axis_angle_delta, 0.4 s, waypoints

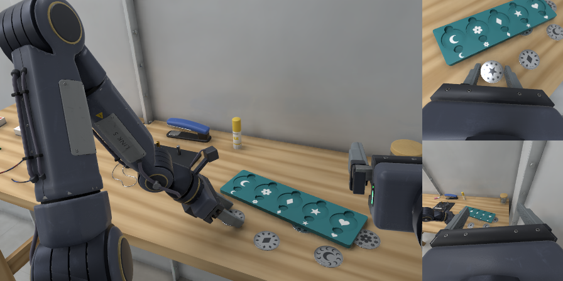R 425 29 366, 56 79 -26, 82 -57 4, 110. L 354 402 16, 68 -1 -73, -1 -100 0, 54. Camera 139 -202 583, 25 83 -50, 94 -32 -7

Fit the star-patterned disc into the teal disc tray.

right position: 0.0 0.0 0.0
left position: 0.0 -0.1 0.4; rotation: 0.73 -0.35 0.58 0.1; gripper: 4.5
